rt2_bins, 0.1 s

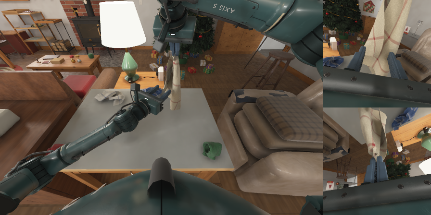R 556 -51 1160, 56 -15 -82, 26 97 0, 2. L 528 -2 1007, 82 -57 -2, -57 -82 0, 50. Base. Head 0 45. Camera 111 0 1320, 71 0 -71, 0 -100 0

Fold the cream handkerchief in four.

0 128 128 128 128 128 128 248 130 126 128 128 128 128 154 128 128 128 128 128
